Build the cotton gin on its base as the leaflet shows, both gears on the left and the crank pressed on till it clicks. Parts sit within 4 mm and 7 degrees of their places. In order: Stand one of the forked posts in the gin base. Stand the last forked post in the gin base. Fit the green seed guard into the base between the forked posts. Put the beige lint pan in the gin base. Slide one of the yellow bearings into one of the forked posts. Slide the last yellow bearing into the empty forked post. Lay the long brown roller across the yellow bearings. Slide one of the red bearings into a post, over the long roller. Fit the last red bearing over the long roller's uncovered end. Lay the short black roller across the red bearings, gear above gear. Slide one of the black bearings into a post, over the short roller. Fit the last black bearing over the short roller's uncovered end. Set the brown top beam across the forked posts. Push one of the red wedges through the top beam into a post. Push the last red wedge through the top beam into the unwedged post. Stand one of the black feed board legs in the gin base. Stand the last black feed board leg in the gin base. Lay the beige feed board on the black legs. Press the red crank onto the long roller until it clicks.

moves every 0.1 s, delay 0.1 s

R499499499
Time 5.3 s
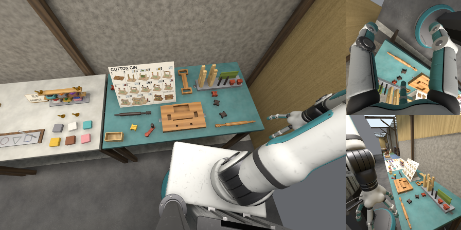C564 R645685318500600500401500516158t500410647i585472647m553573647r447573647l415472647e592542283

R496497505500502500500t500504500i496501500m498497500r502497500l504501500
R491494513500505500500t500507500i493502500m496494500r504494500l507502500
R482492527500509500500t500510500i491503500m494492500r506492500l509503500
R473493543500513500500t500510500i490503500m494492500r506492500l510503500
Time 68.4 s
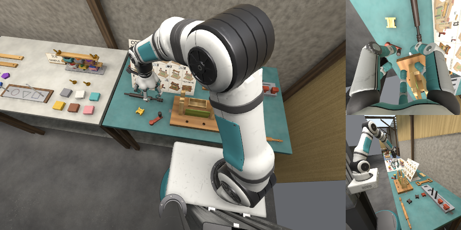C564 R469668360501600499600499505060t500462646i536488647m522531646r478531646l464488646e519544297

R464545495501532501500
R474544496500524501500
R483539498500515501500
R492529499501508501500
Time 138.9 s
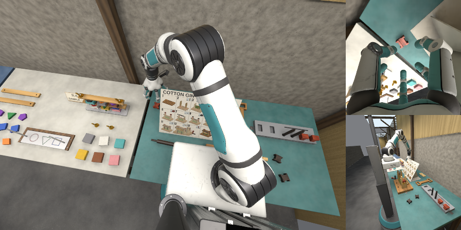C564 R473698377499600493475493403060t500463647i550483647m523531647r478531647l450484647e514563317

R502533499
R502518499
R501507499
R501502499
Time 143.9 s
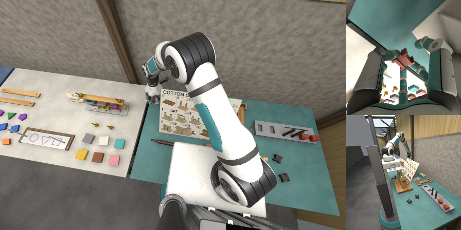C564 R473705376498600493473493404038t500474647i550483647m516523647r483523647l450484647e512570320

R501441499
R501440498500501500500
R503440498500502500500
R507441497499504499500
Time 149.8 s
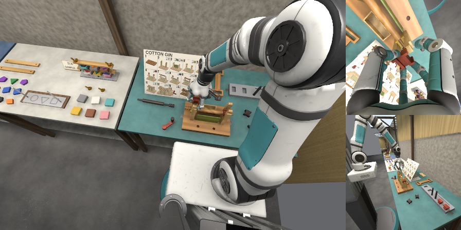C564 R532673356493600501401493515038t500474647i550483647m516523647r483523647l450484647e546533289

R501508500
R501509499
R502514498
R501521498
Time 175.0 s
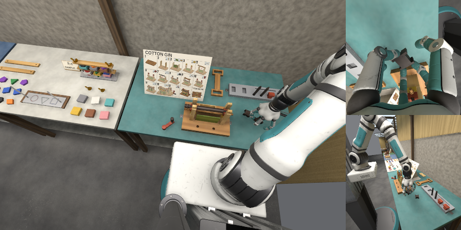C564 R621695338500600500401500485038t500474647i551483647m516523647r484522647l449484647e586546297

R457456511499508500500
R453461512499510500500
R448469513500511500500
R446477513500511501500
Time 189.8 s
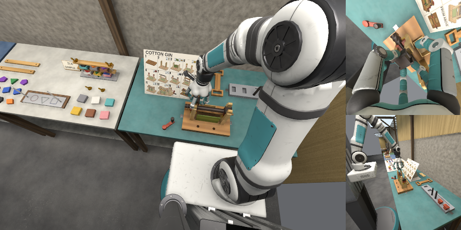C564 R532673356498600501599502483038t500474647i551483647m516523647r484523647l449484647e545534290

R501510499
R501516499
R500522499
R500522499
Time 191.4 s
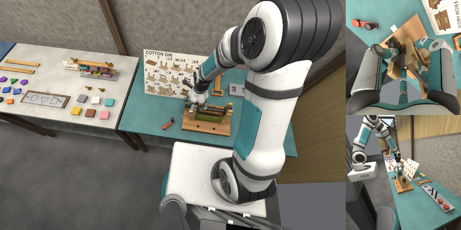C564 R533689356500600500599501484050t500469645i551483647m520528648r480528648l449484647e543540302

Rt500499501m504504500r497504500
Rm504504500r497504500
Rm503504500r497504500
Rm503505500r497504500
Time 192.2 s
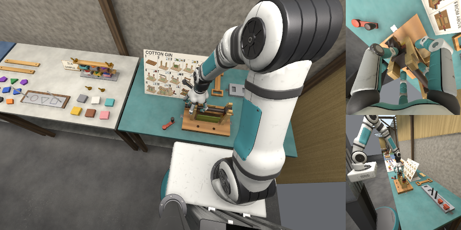C564 R532689356500600500599500484068t500467646i551483647m528539649r473538649l449484647e543540302

R500498499m504505499r497504499
R500489499m503505499r497504499
R501476500m503505499r496504499
R504462503m504505500r496505500
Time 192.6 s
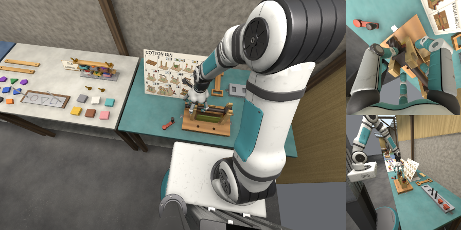C564 R532686356500600500599500484077t500467646i551483647m532544648r470542648l449484647e543539300

R509452510m504505499r496506500
R517454524m504505499r496506499
R525462538m504505499r497505499
R531471546r497505499
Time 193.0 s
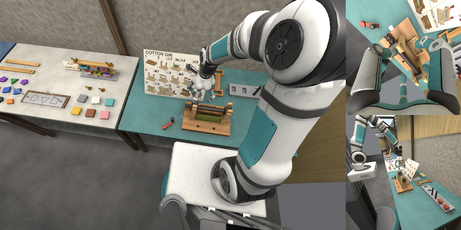C564 R538666365499600501599501484087t500467646i551483647m536550647r465548648l449484647e547534291

R533478549r497504499
R534483551
R534487551500500499500
R534491551
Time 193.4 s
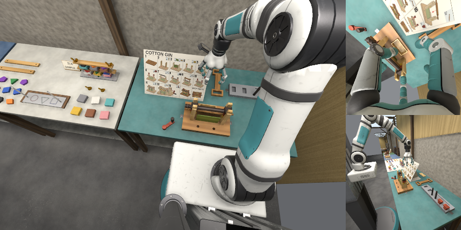C564 R552657387499600500599501484092t500467646i551483647m538553647r462553647l449484647e551538299

R535494552
R535498552
R534503551
R533511550
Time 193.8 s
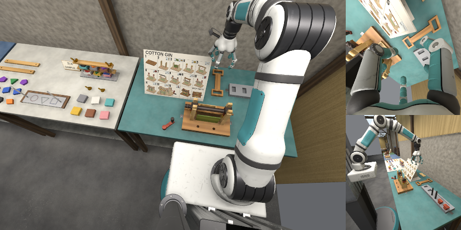C564 R567656410500600499599500484093t500467646i551483647m538553647r461553646l449484647e557550315

R531520546
R522533533
R513544518
R505553507
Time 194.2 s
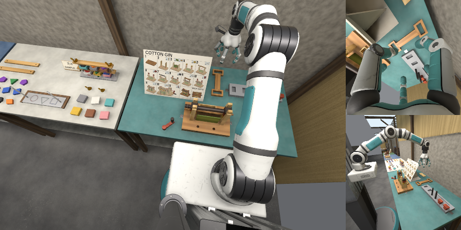C564 R578668427500600499599500484093t500467646i551483647m538553647r461553646l449484647e563571331

R501560501
R500563498
R500561498
R500554499
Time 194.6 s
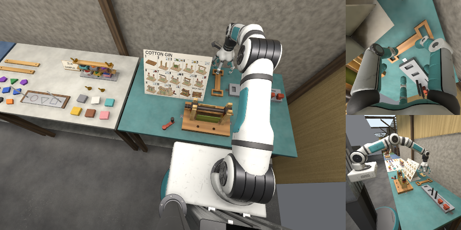C564 R579695429500600499599500484093t500467646i551483647m538553647r461553646l449484647e564585338

R500546499
R500531499
R500517498
R500506499
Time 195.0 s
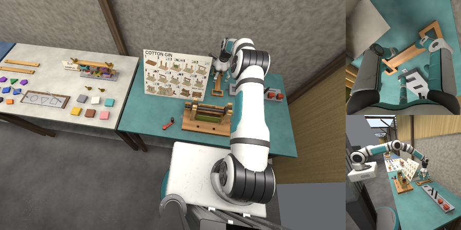C564 R579713429500600500599500484093t500467646i551483647m538553647r461553646l449484647e565598341

R500502499
R501500499
hold
hold
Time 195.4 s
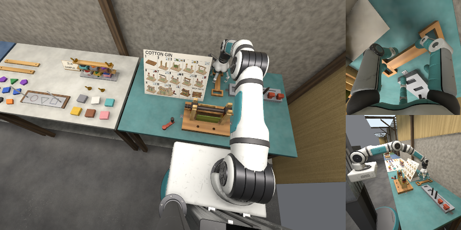C564 R579714429500600500599500484093t500467646i551483647m538553647r461553646l449484647e565600342

hold
Rt500505501
hold
Rt500505501
Rt500507500
Rt500508499
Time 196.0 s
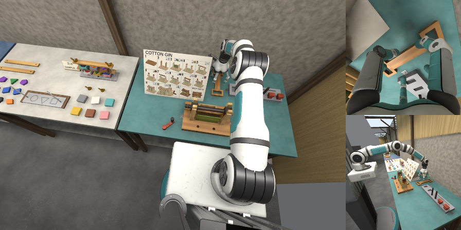C564 R579714429500600500599500484090t500472647i551483647m538553647r461553646l449484647e565600342

Rt500506499
hold
hold
hold
R501509497
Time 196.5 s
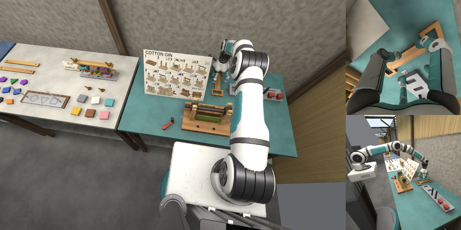C564 R579714429500600500599500484085t500480647i551483647m538553647r461553646l449484647e565600342

R502519495
R502525495
R502526497
R501520498
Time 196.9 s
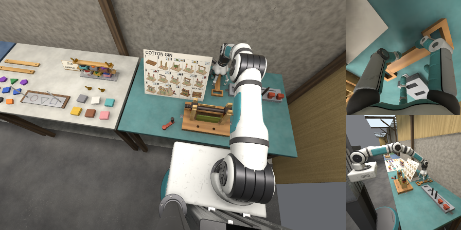C564 R579720428500600500599500484085t500480647i551483647m538553647r461553646l449484647e565604342

R500511499
R500504499
hold
hold
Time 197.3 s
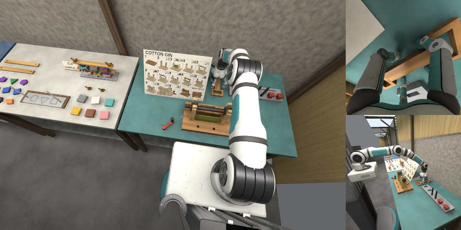C564 R579728427500600500599500484085t500480647i551483647m538553647r461553646l449484647e565609343

hold
Rt500508500m493490500r507490500
hold
Rt500508500m493490500r507490500
Rt500510498m495493500r505493500
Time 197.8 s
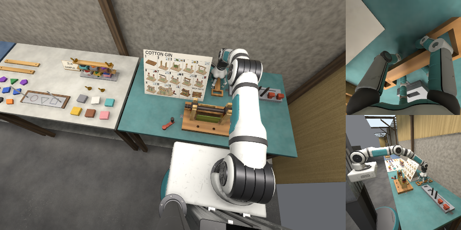C564 R579728427500600500599500484071t500485647i551483647m534546647r466547647l449484647e566609343

Rm496495500
Rt500507498
Rt500510496m496494499r503496500
R501499499t500512494m495492499r505493500
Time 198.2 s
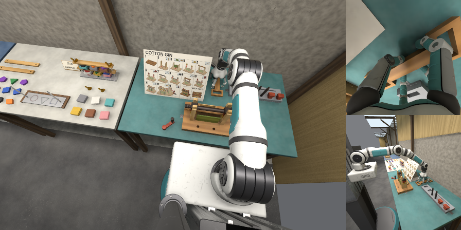C564 R579728427500600500599500484059t500492647i551483647m530542647r470542647l449484647e566609343

Rt500514492m494490498r505491499
Rt500514490m495489498r505489498
Rt500514489m495488498r505488498
Rt500514489m496487498r504488498
R500498499
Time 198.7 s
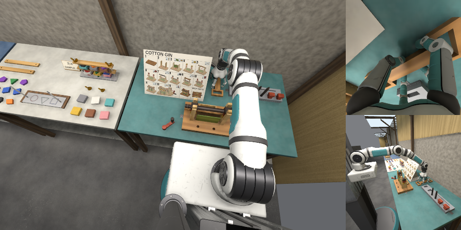C564 R579728427500600500599500484057t500494646i551483647m530543647r470543647l449484647e566610343

R500491499
R501482499
R501472499
R500468498
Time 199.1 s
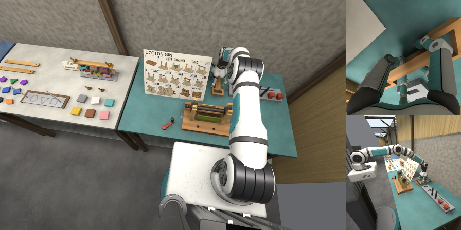C564 R579724427500600500599500484057t500494645i551483647m530543647r470543647l449484647e565606342

R500473499
R501483499
R501492499
hold
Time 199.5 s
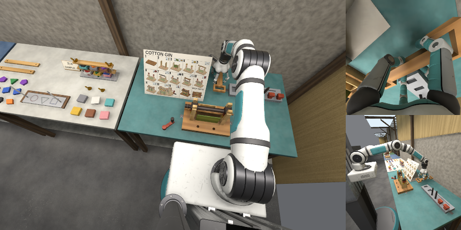C564 R579714427500600500599500484057t500494645i551483647m530543647r470543647l449484647e565598341

hold
hold
R501488498
R502476497
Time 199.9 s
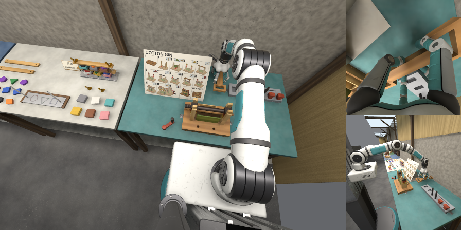C564 R579713427500600500599500484057t500494645i551483647m530543647r470543647l449484647e565598341

R504459492500497500500
R507447485500494500500
R512443478500491500500
R515446470499488500500
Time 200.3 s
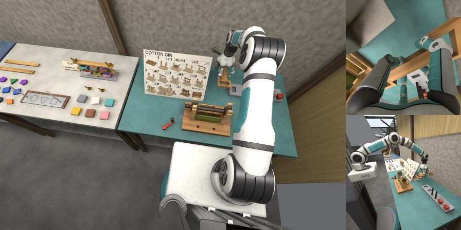C564 R582694423500600501600500491057t500494645i551483647m530542647r470543647l449484647e566583337

R516452462499484500500
R516457456499480500500
R515463450499477500500
R511469446499474500500
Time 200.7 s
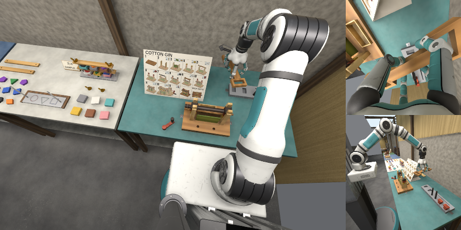C564 R587676409500600500599500513057t500494645i551483647m530543647r470543647l449484647e567561323

R503475442499471500500
R495481440499469500500
R486487441499468500500
R477493443499467501500
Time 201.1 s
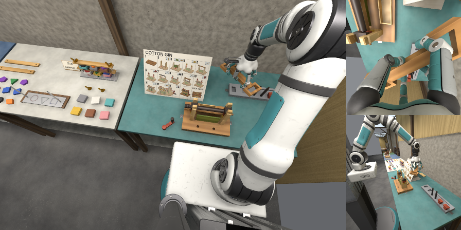C564 R588664381500600501581499558057t500494645i551483647m530543647r470543647l449484647e565543304

R467499447499468501500
R460503452499469500500
R456508458499472500500
R455511464499475501500
